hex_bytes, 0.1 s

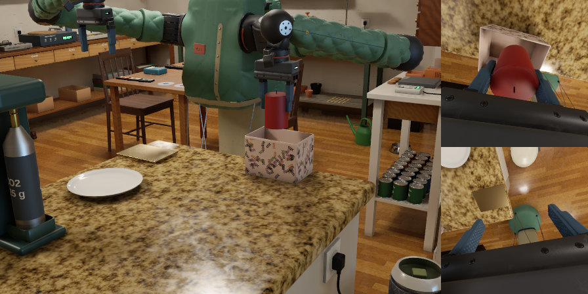R -380 198 1573, 0 100 0, -83 0 56, 110. L 142 334 1343, 0 100 0, -83 0 55, 63. Camera 533, -1 32 95, 100 3 0

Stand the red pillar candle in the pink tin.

8027F78028008007FE0007E37F18038008007FE968
